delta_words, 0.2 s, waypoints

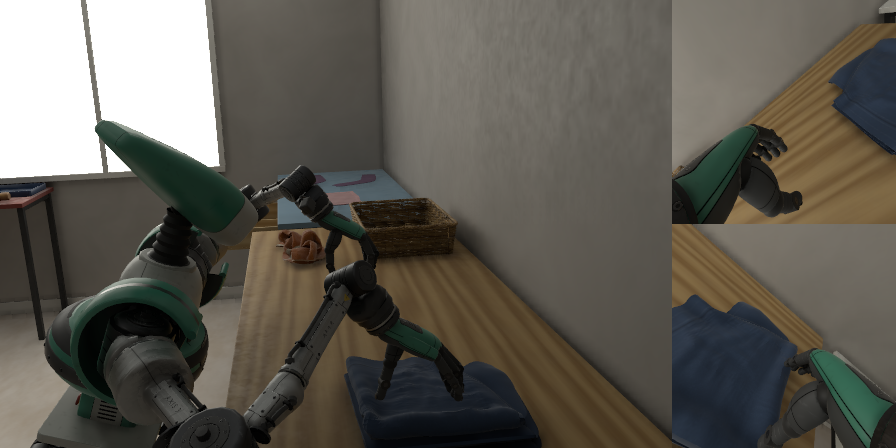R 108 508 924, -1 100 -1, 99 1 10, 96, tips 15 -12 123, 21 104 125, 4 106 125, -13 107 122, -28 104 102. L 13 429 1311, 0 100 1, -100 0 -5, 60, tips 15 -10 124, 21 -84 125, 4 -84 125, -12 -84 121, -28 -86 109. Base. Camera 1393, -1 24 97, 100 4 0

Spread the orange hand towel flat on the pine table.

R left 4 up 12 near 1 close 5t500507501i500492501m500492500r500492500l500494503 L right 0 open 1t500500500i500500500m500500500r500500500l500500500 B500500500
